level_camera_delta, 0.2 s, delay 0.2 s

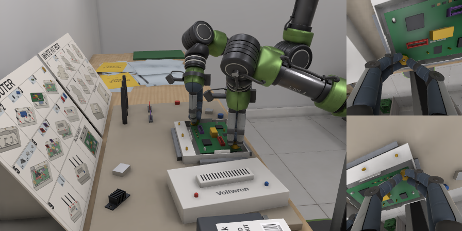R 59 369 897, 1 100 3, 18 -3 98, 7, tips 0 -13 145, 12 10 145, -12 13 147. L 156 371 749, 0 100 -2, 21 2 98, 8, tips 0 13 146, 12 -12 147, -12 -12 147. Base. Camera 435, -1 38 93, 100 1 0

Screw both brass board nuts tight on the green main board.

R499505500499590501503t500499500i500505504m500499500 L500504501500501500492t500497500i500508497m500503499 B500500500
